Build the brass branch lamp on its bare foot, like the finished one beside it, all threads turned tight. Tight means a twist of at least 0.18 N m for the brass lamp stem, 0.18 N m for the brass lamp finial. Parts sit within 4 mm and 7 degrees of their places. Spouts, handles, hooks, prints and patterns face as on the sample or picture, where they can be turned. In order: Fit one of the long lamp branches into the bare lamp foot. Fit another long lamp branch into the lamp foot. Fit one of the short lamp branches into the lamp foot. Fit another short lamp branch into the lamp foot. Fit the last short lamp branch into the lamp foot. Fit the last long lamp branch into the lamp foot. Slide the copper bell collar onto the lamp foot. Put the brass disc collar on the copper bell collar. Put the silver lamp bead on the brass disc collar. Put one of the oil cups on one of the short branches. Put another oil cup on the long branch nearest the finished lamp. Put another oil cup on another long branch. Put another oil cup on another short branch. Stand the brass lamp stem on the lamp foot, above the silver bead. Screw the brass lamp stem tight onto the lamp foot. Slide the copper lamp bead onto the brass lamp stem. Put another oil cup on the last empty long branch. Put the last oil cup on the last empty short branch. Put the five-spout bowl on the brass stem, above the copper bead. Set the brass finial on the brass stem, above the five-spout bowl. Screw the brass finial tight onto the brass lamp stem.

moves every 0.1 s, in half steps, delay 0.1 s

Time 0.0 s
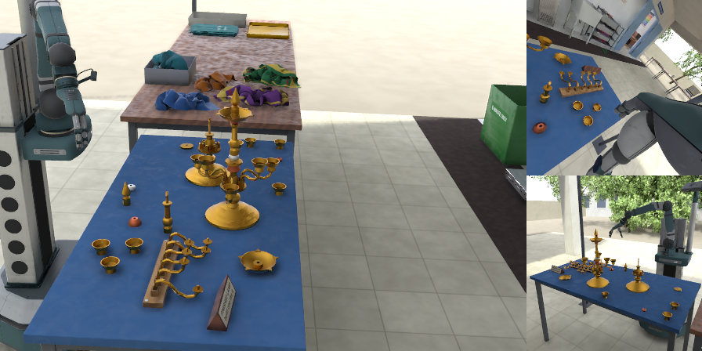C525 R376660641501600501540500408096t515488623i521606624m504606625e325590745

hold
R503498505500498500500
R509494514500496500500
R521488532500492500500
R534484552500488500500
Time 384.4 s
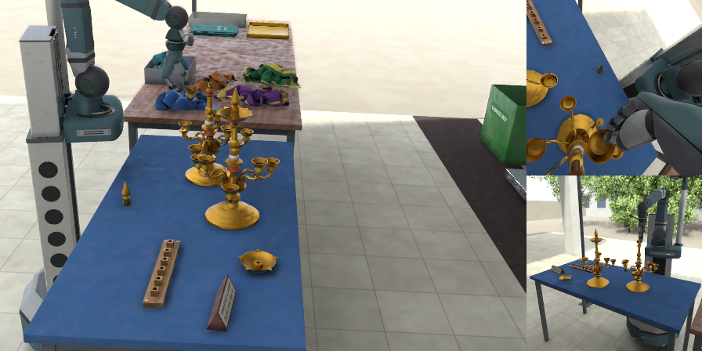C525 R439652734552584518419555478000t515541624i520553625m504552625e350565742

R464584524497516507500
R479570515499510504500
R491548504498506502500
R496530499
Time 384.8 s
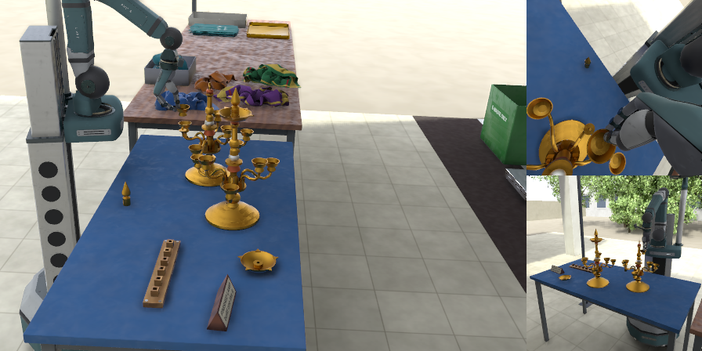C525 R432669738551586511416552486000t515541624i520553625m504552625e352565741

R500514498
hold
hold
R500504492
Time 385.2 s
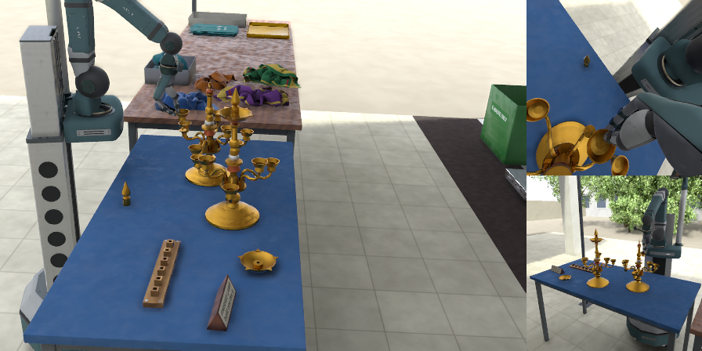C525 R432672738550586511415551486000t515541624i520553625m504552625e354565741

R500508484502500500500
R501512477
R503514477
R503514485
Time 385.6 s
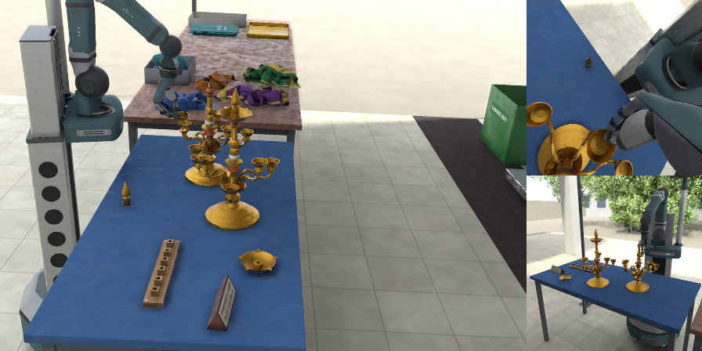C525 R432674734551586511415552486000t515541624i520553625m504552625e356564741

R501512496500500498500
R500512500
R500510500
R502506500
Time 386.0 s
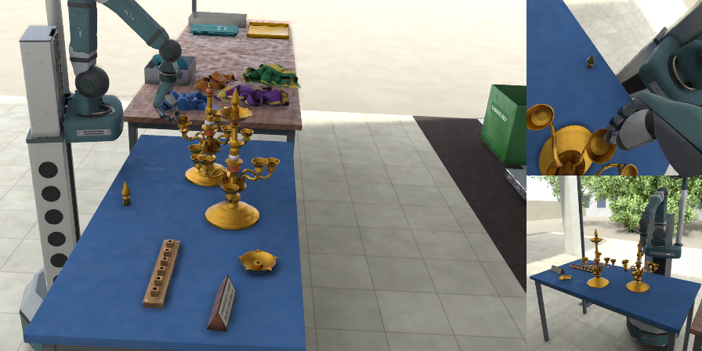C525 R432677733551585511416552486000t515541624i520553625m504552625e359564741

R502504502
R499502504
R497502503
R496502499
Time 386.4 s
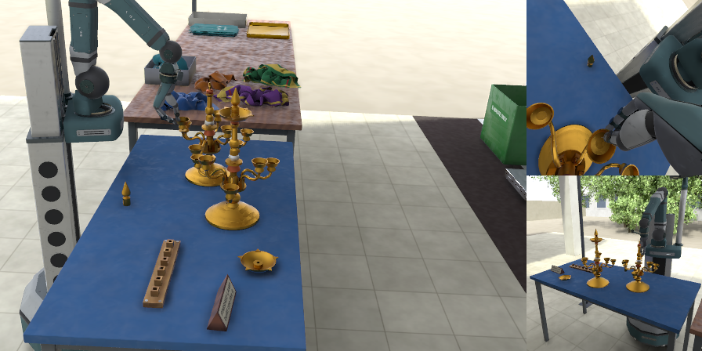C525 R432678733551585511416552486000t515541624i520553625m504552625e359564741

R497502497
R500502498
R502502500
R504504501
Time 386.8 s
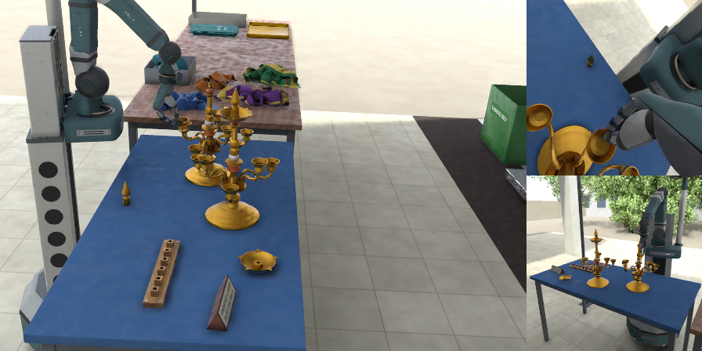C525 R432679733551585511416552486000t515541624i520553625m504552625e359564741

R502508502
hold
hold
hold
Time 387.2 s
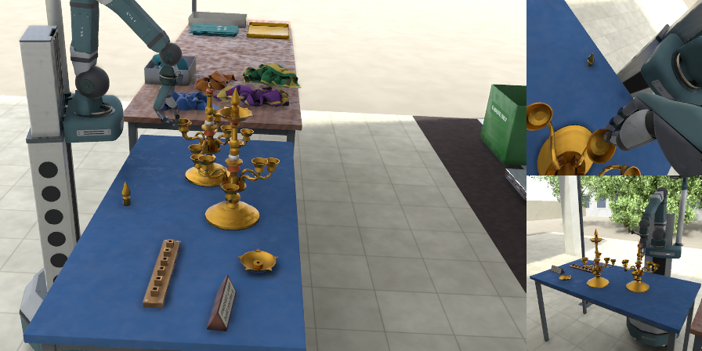C525 R432680733551585511416552486000t515541624i520553625m504552625e361564741

Rt501506498i500495498m500498499
R502500500t500499500i500499500m500499500
Rt500498500i500502500m500502500
Rt500496500i500504500m500505500
Rt500490500i500513501m500511500
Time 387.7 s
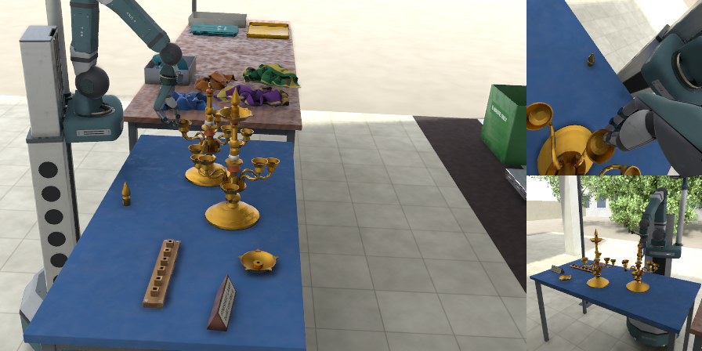C525 R433680733551585511416552486000t515539624i520554625m504552625e361564741

Ri500511500m500512500
Ri500506500m500508500
Rm500503500
hold
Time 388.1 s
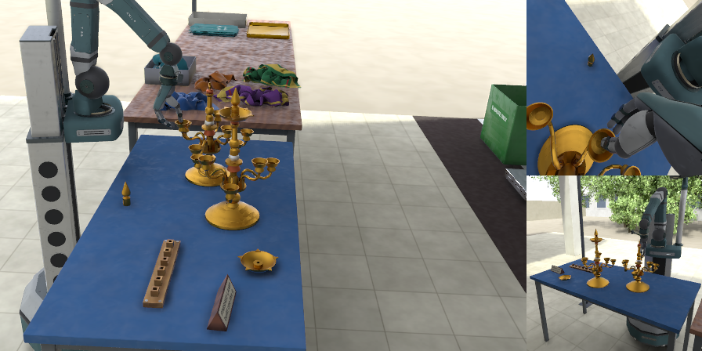C525 R433680733551585511416552486020t515530624i520565625m504564625e361564741

Ri501499500
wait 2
R496492499
R491484498
R491472498
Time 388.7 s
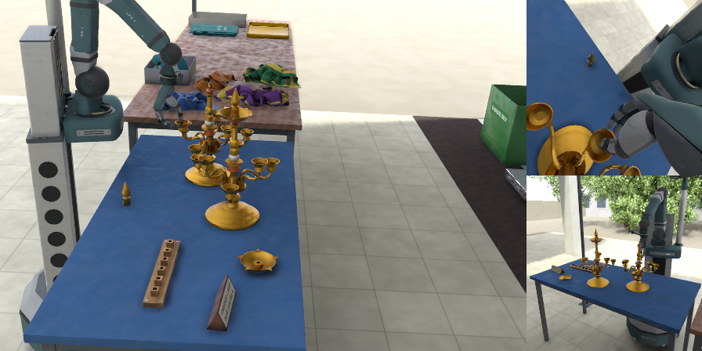C525 R432679733551585511416552486020t515529624i521564625m504564625e360564741

R494462499
R496452499
R498444500
R500442500
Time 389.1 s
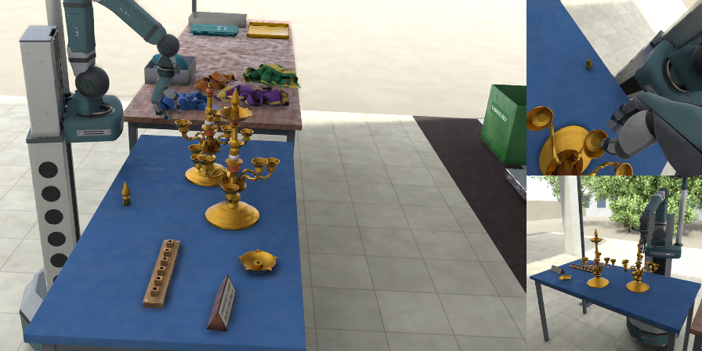C525 R431671733551585511416552487020t515529624i521564625m504564625e352565742

R500448500
R502462500
R502476500
hold
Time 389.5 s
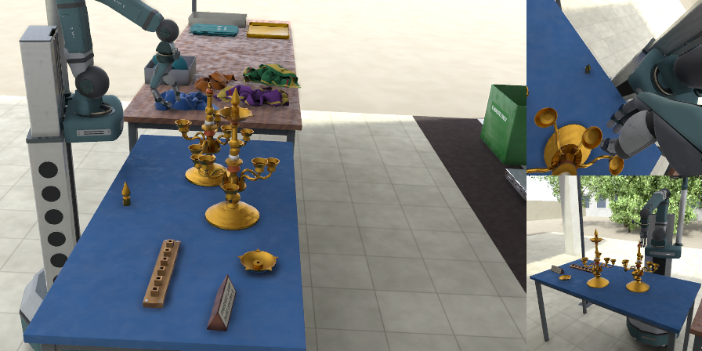C525 R431660733551585511416553487020t515529624i521564625m504564625e346566743

R500498500
hold
hold
B500500502
B500500510
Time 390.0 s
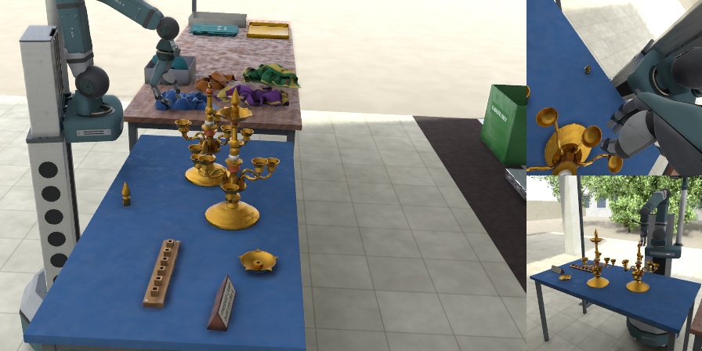C525 R431659733551585511416552486020t515529624i521564625m504564625e345566743

B500500521
B500500532
B500500542
B500500551
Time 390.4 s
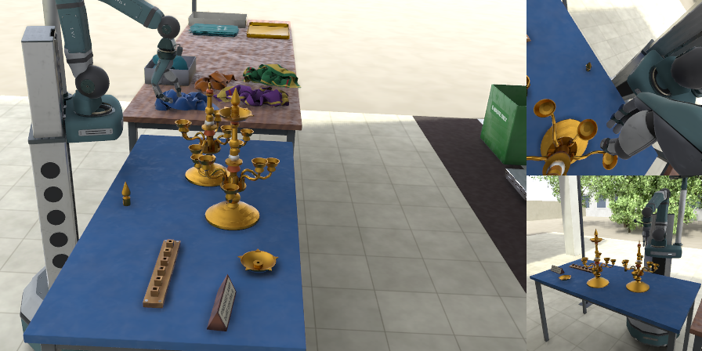C525 R431659739550585515417552480020t515529624i521564625m504564625e345566743

B500500558
B500500565
R500500502 B500500571
B500500575
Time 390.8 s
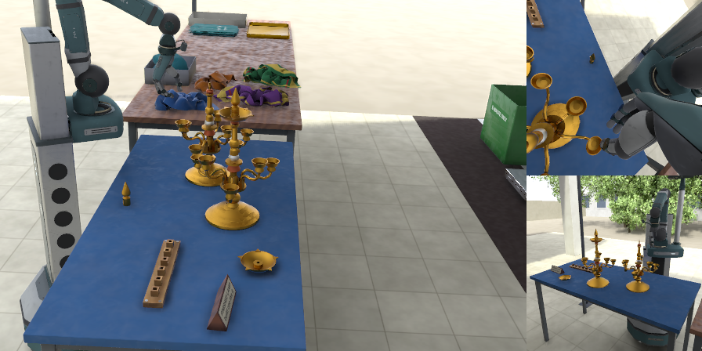C525 R429659755547585524422552465020t515529624i521564625m504564625e344566742

B500500576
B500500578
R500498498500498500500 B500500578
B500500576
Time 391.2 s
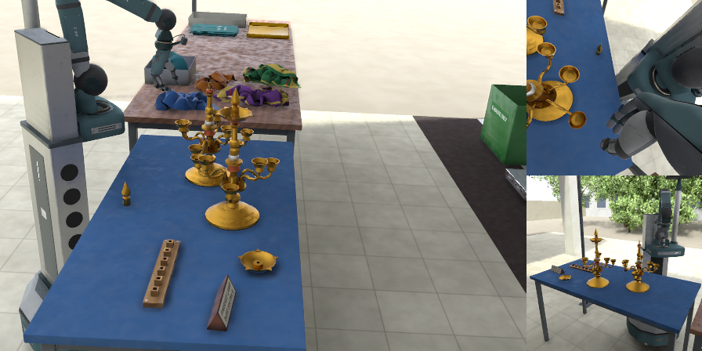C525 R423659775539585535433552448020t515529624i521564625m504564625e344566742

R500500500500500500500 B500500571
B500500567
B500500561
B500500553
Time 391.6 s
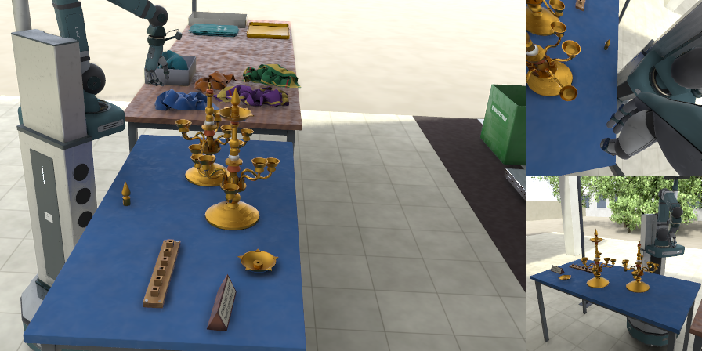C525 R413658790531585542446552434020t515529624i521564625m504564625e343566741

B500500544
B500500535
R502500498 B500500525
B500500514
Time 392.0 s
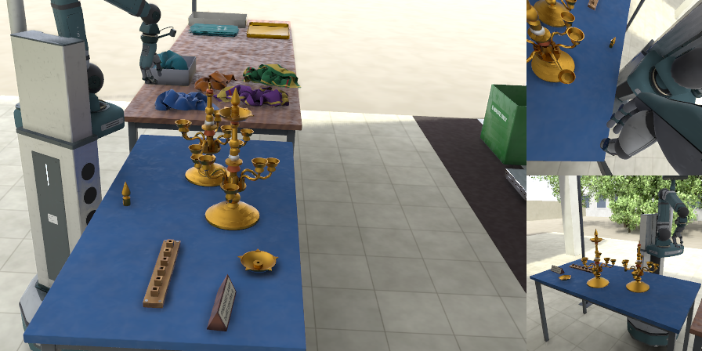C525 R406658798525585546455552428020t515529624i521564625m504564625e342566741

hold
B500500501
B500500501
B500500504
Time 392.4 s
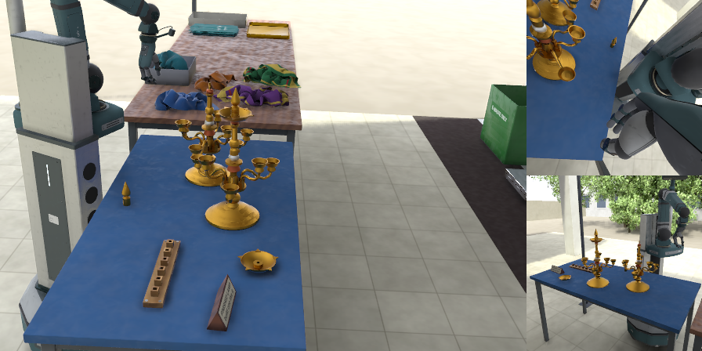C525 R405658799524585546456552427020t515529624i521564625m504564625e342566741

B500500506
B500500507
B500500508
B500500510
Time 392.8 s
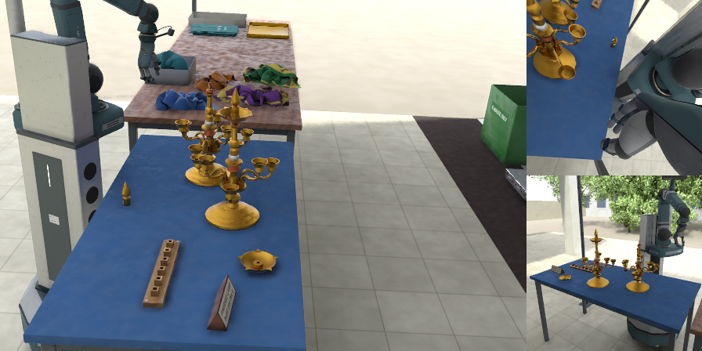C525 R404658800524585547457552426020t515529624i521564625m504564625e342566741

B500500512
B500500512
B500500513
B500500514
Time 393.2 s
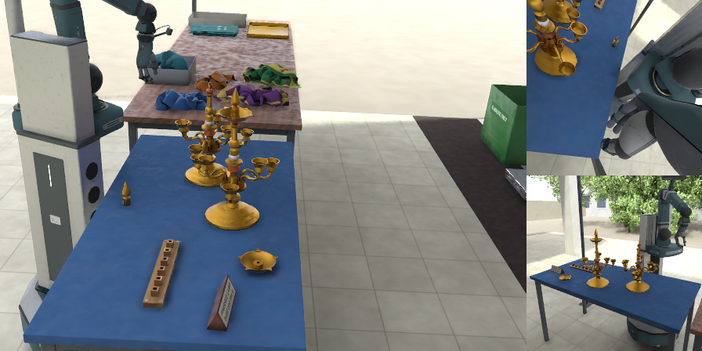C525 R401658802522585548460552425020t515529624i521564625m504564625e342566741

B500500515
B500500516
B500500516
B500500517
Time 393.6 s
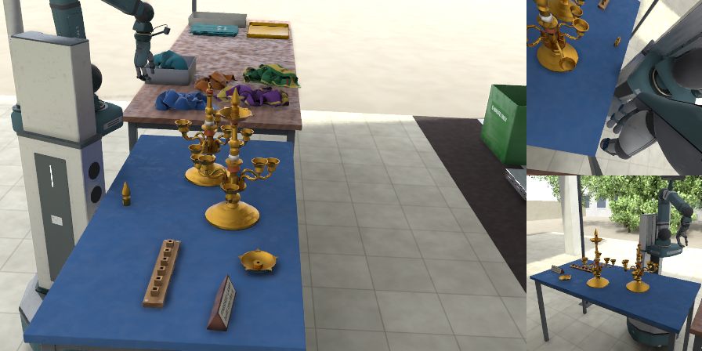C525 R398658805520585549463552423020t515529624i521564625m504564625e342566740

B500500517
B500500517
B500500517
B500500518
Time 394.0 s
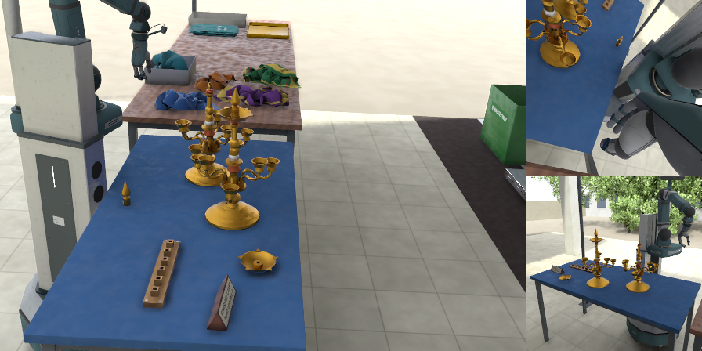C525 R394658808517585550468552421020t515529624i521564625m504564625e341566740

B500500518
B500500517
B500500516
B500500515
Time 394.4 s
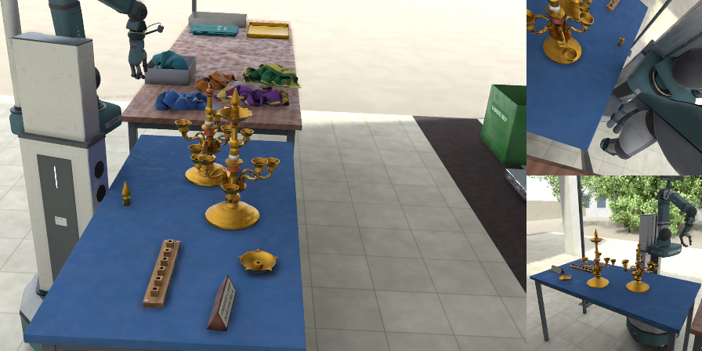C525 R391658810514585550472552420020t515529624i521564625m504564625e341566740

B500500515
B500500514
B500500514
B500500512
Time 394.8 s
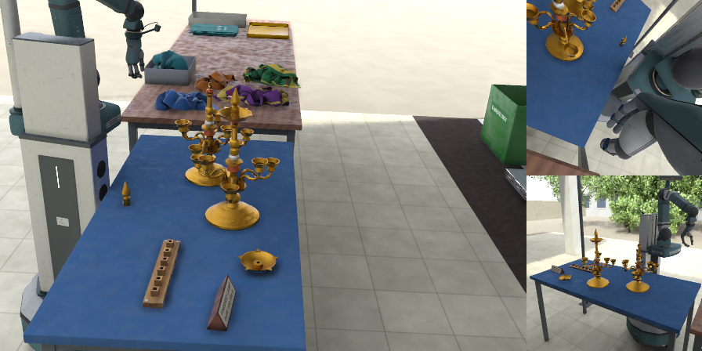C525 R388658812512585551475552418020t515529624i521564625m504564625e341566740

B500500511
B500500510
B500500509
B500500507
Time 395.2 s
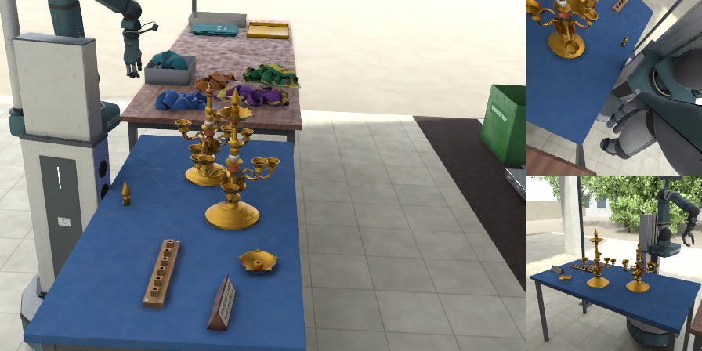C525 R385658813510585551478552418020t515529624i521564625m504564625e341566740

B500500506
B500500504
B500500503
hold
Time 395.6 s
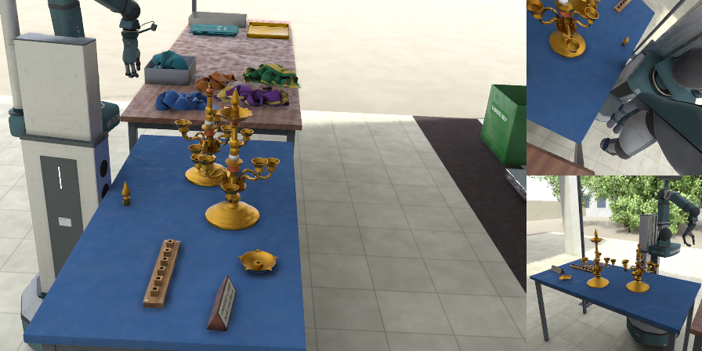C525 R384658814510585552479552417020t515529624i521564625m504564625e341566740

hold
hold
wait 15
B499500500
B494500500
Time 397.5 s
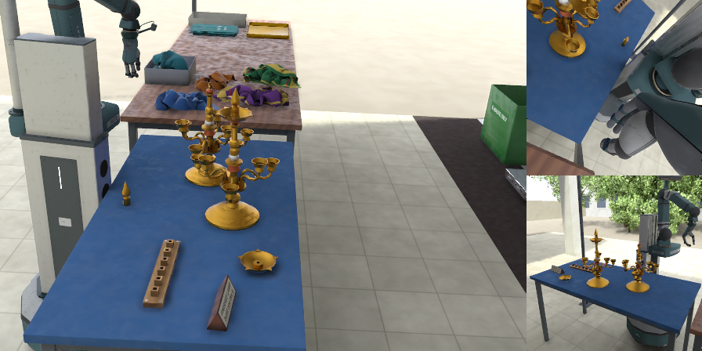C525 R384658814509585552480552417020t515529624i521564625m504564625e341566740

B487500501
B478500502
B469500503
B462500504
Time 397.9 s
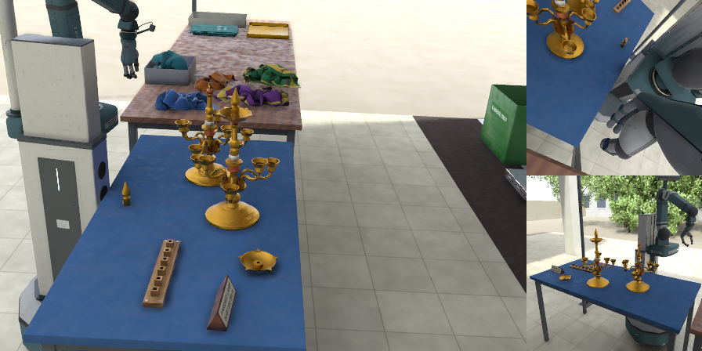C525 R383659809509585551480552417020t515529624i521564625m504564625e340566734

B455500505
B449500505
B443500505
B439500506
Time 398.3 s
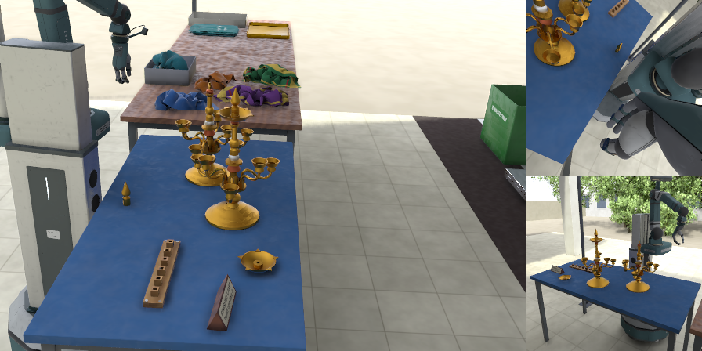C525 R378659790509585552481552417020t515529624i521564625m504564625e337566715

B435499506
B433499507
B431500505
B431500504
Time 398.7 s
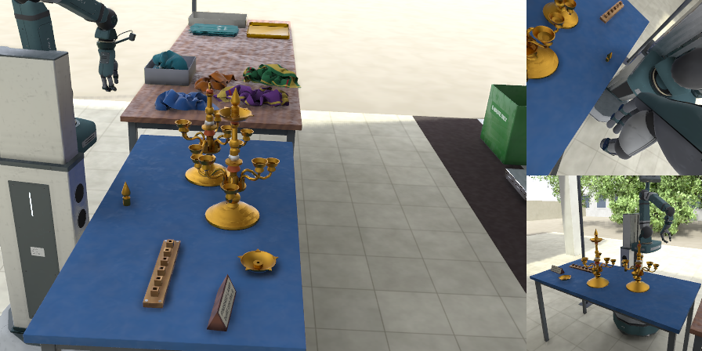C525 R372658763508585552482552417020t515529624i521564625m504564625e332566687

B432500506
B434499507
B436499506
B440500504
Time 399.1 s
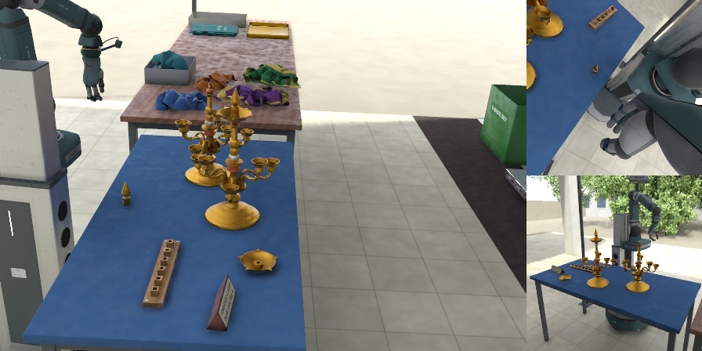C525 R366658733507585552484552416020t515529624i521564625m504564625e328566657

B445500503
B450500505
B456500505
B464500504
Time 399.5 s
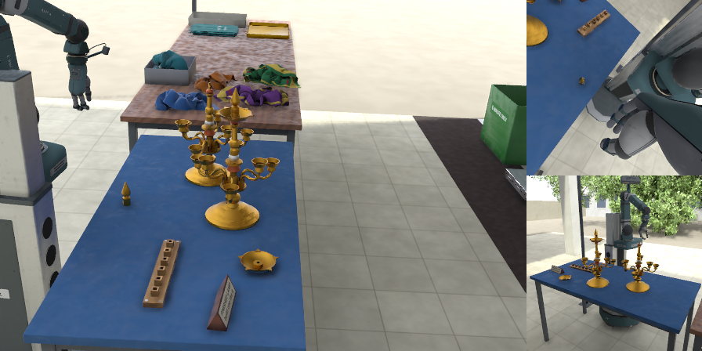C525 R362658709506585552485552416020t515529624i521564625m504564625e324566632

B472500503
B480500502
B488500501
hold
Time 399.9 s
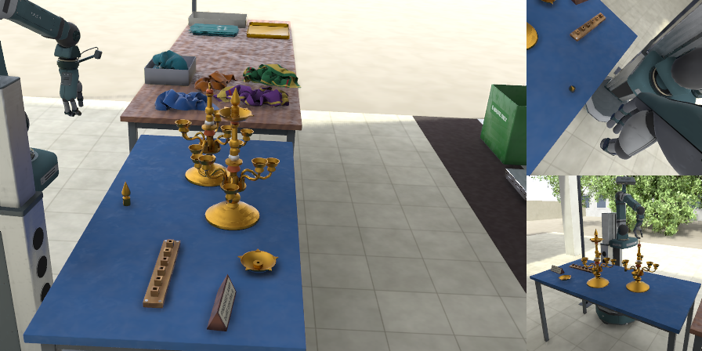C525 R360658696506585552486552416020t515529624i521564625m504564625e323566619

hold
R511500495500502500500 B500500500
R524500487500504500500
R544502476502506502500
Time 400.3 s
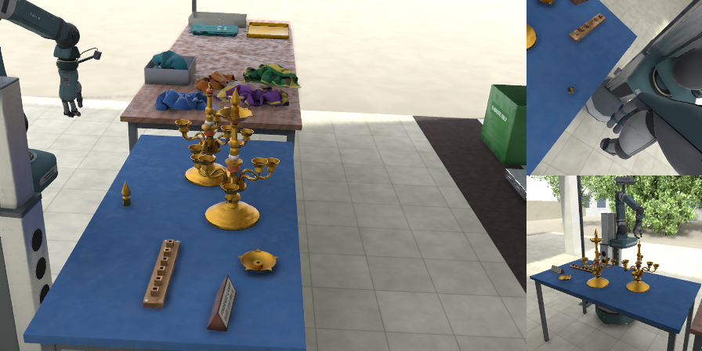C525 R360659695506585552485552416020t515529624i521564625m504564625e322566618

R564504467502510502500
R583506457502514502500
R593508449502516502500
R600512443502518502500
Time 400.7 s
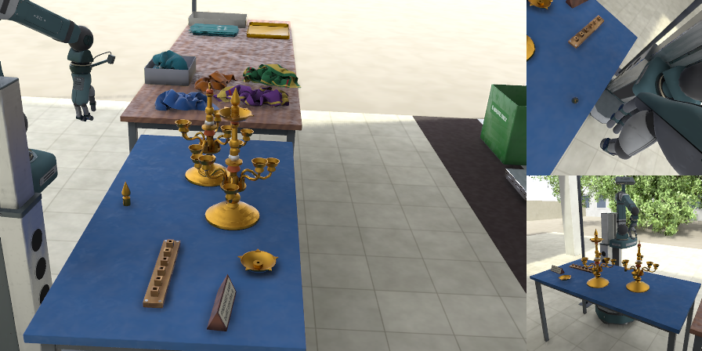C525 R374659687509584553479554418020t515529624i521564625m504564625e320565621

R603516438504520499500
R603518436504520499500
R601520437502520500500
R601524437502522498500
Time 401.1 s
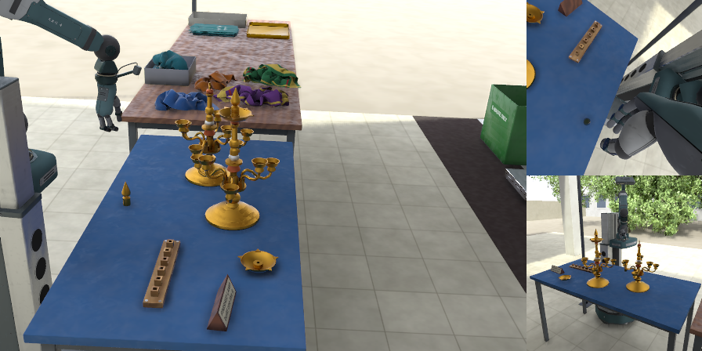C525 R398662673515583553468555423020t515529624i521564625m504564625e325564630

R600526435501522496500
R597528431502522498500
R597532429502524498500
R597534429501524496500
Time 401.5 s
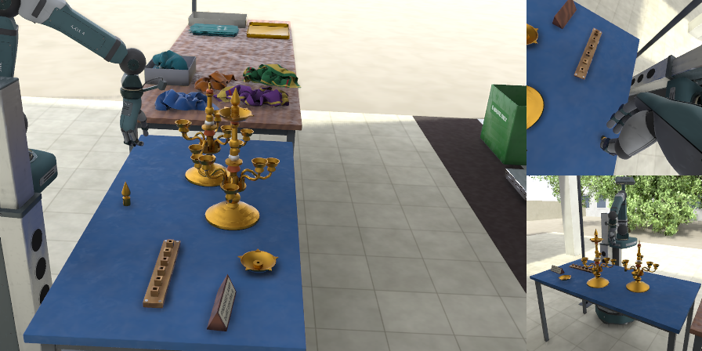C525 R420668658524583551457556429020t515529624i521564625m504564625e341565635

R597536427501524496500
R594538426501524496500
R592542424499524496500
R590544425499524496500
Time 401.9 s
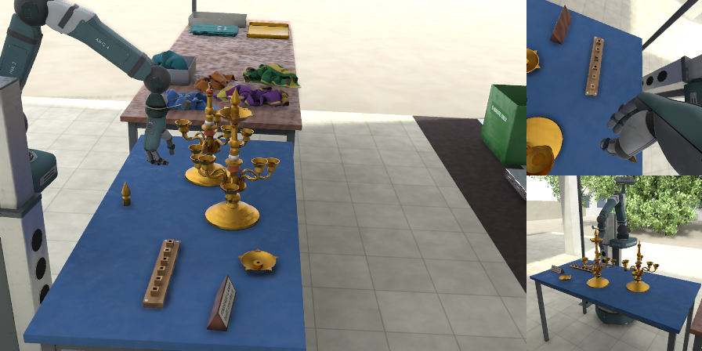C525 R441675641534582546446557438020t515529624i521564625m504564625e360570633

R589546423499524496500
R587550423499524496500
R586552424499522496500
R584554424499522496500
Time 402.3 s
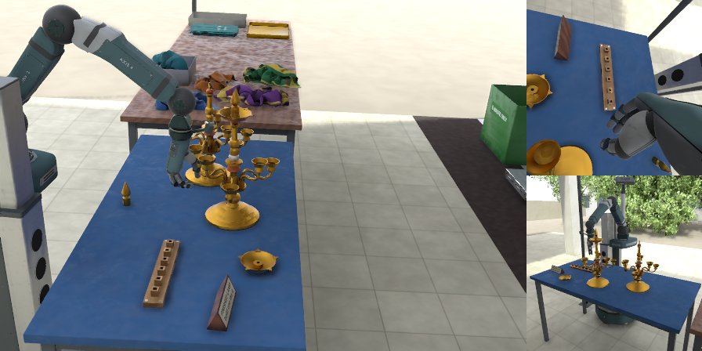C525 R461685624543581539437558448020t515529624i521564625m504564625e378580627

R581558423499524496500
R579564423499522496500
R577566423499522496500
R574568426499522496500
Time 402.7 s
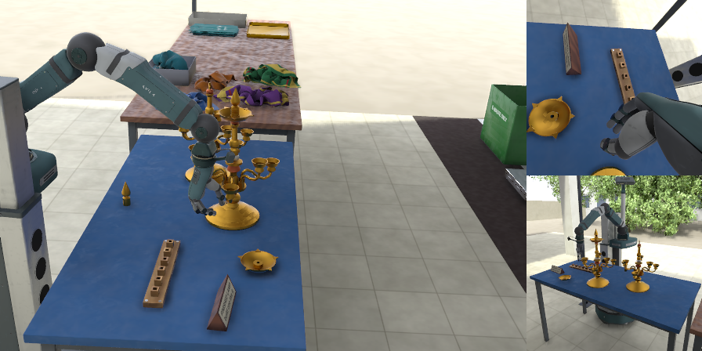C525 R479698607550581532430559459020t515529624i521564625m504564625e394596619

R567570432499518496500
R552568449499514496500
R533562466500510498500
R517546484
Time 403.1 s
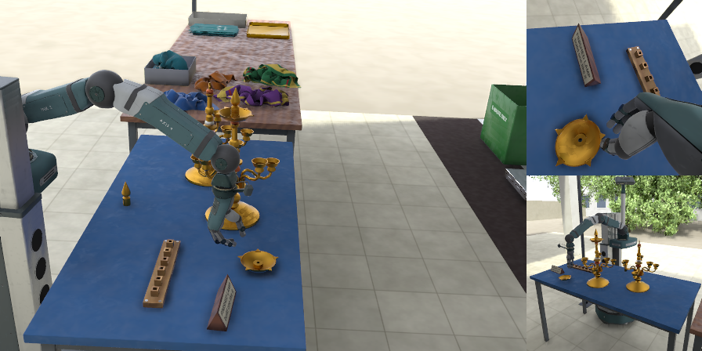C525 R493713592554580524426560468020t515529624i521564625m504564625e406618612

R505532495
R500516500
hold
hold
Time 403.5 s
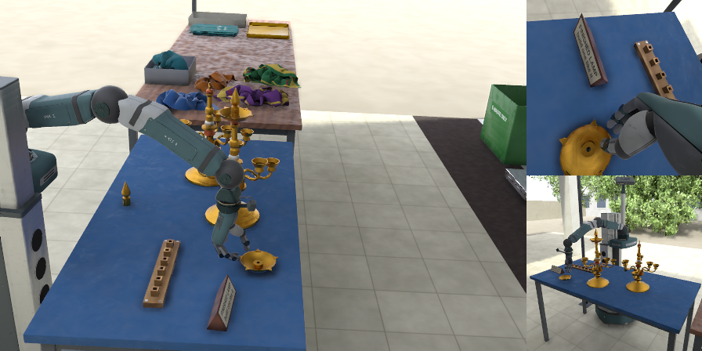C525 R495720590555580523426560469020t515529624i521564625m504564625e408625611

R502508500
R502518500
R500530500
R500534500
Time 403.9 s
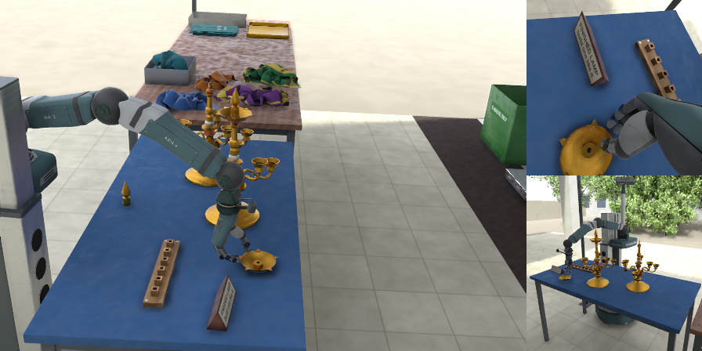C525 R496722589555580523426560469020t515529624i521564625m504564625e408627611

R504530501
R509524502
R511516504
R511508506
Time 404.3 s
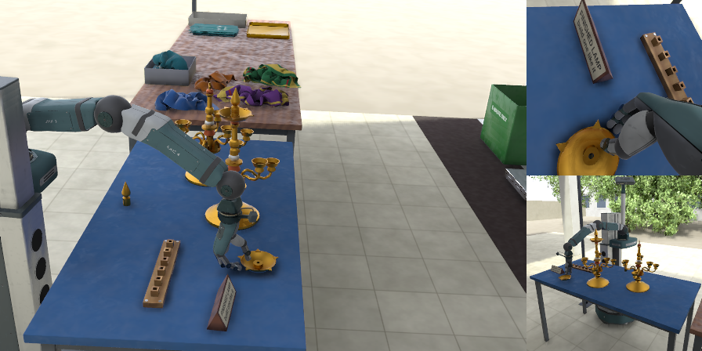C525 R497729590555580523426560469020t515529624i521564625m504564625e410632610

hold
R500502502
R500502500t500505500i500495500m500496500
hold
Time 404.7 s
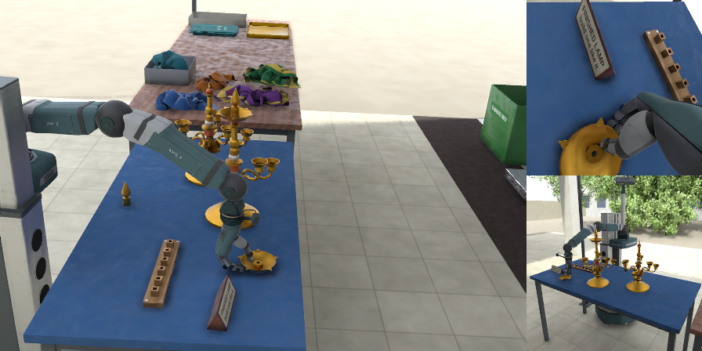C525 R498730590555580523426560469020t515529624i521564625m504563625e410635611

Ri500495500m500496501
Rt500504500i500494500m500496500
Rt500504500i500495500m500495500
Rt500504500m500495500
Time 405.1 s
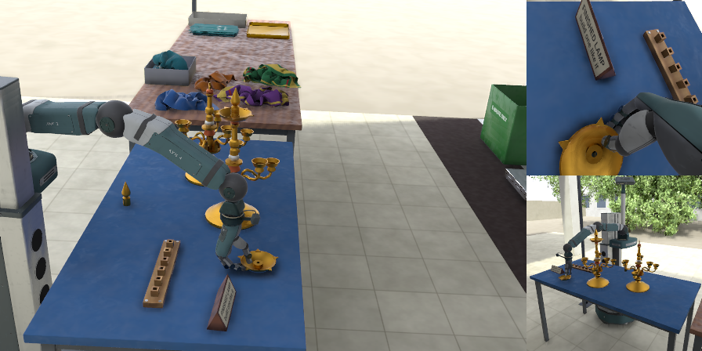C525 R498730590555580523426560469009t515534624i521558626m504559625e410635611

Rt500504500i500500499m500495500
Rt500504500m500495500
Rt500504500m500499500
R500494500t500501499m500499499
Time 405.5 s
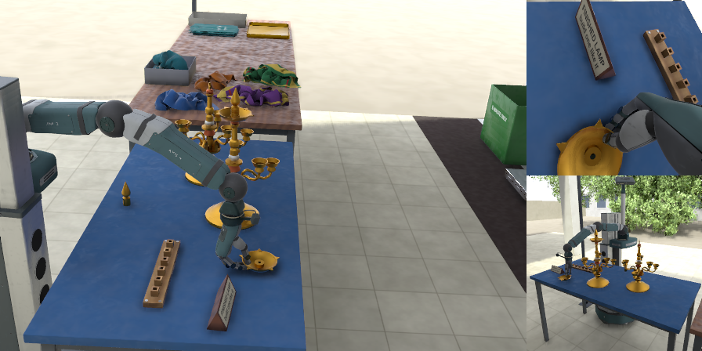C525 R498730590555580523426560469001t515539625i522556625m504554626e410635611

R500490500t500505498i499497499m500497498
R500486500t501509496i499494498m500495497
R500482500t501512496i499492498m500494498
R500474500m500495498
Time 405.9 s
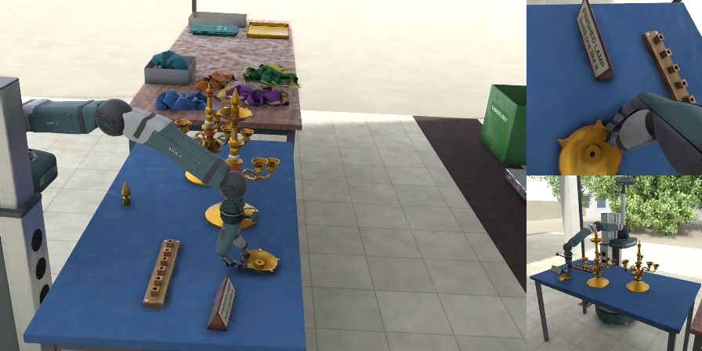C525 R498728590555580523426560469000t515540624i521555624m504553625e410634611

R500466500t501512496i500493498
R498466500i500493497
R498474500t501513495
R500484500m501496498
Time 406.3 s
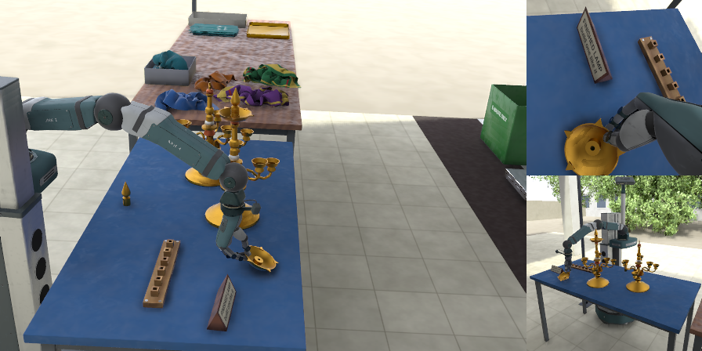C525 R498722590555580523426560469000t516541624i521554625m504552625e409630611

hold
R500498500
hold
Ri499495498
